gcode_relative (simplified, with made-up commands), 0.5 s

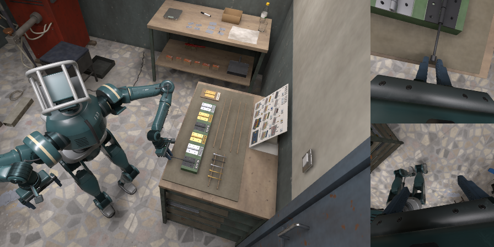R 257 -328 350, 0 0 -100, 0 -100 0, 110. L 433 263 48, 42 18 -89, 36 -93 -1, 18. Base. Camera 888 -287 1317, -33 51 -79, 80 60 5

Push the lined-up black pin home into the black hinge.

T2 G91 G1 X-7.2 Y-4.2 Z-1.4 A-4.7 B9.9 C-0.9 S18.0
